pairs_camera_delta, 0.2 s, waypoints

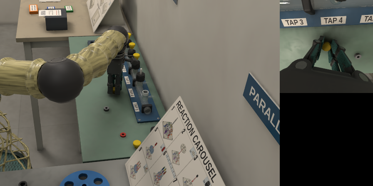R -102 -21 1503, -7 81 58, -13 57 -81, 24. Camera 881, 7 -81 -58

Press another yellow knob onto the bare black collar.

position x=+0 y=-2 z=-2 rotation rx=+0.0 ry=-0.4 rz=-0.3 grip=-24
